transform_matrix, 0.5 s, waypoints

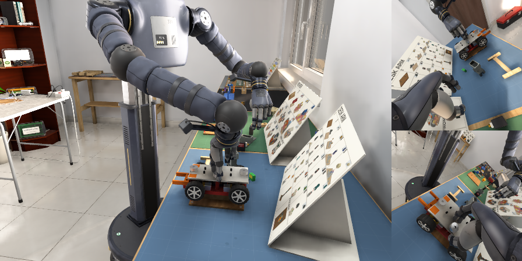R 559 -175 857, 0 2 -100, -74 67 1, 36, tips 15 21 124, 24 72 125, 6 73 126, -10 40 66, -22 40 59. L 450 169 895, 0 0 -100, -67 74 0, 37, tips 14 -20 125, 23 -73 125, 7 -73 125, -10 -40 66, -21 -39 59. Base. Camera 996 -687 1216, -68 66 -33, 70 72 0
right matrix: -0.673 -0.740 0.002 0.559 -0.740 0.673 0.017 -0.175 -0.014 0.010 -1.000 0.857; gripper: 0.036; thumb: 0.015 0.021 0.124; index: 0.024 0.072 0.125; middle: 0.006 0.073 0.126; ring: -0.010 0.040 0.066; little: -0.022 0.040 0.059
left matrix: -0.745 -0.667 0.002 0.450 -0.667 0.745 0.002 0.169 -0.003 0.000 -1.000 0.895; gripper: 0.037; thumb: 0.014 -0.020 0.125; index: 0.023 -0.073 0.125; middle: 0.007 -0.073 0.125; ring: -0.010 -0.040 0.066; little: -0.021 -0.039 0.059
base: 0.000 0.000 0.000

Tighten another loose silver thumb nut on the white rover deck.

right matrix: -0.493 -0.870 0.004 0.560 -0.870 0.493 0.000 -0.176 -0.002 -0.003 -1.000 0.855; middle: 0.006 0.073 0.125
left matrix: -0.745 -0.667 0.002 0.449 -0.667 0.745 0.001 0.169 -0.002 -0.001 -1.000 0.895; thumb: 0.015 -0.020 0.125; little: -0.021 -0.039 0.060
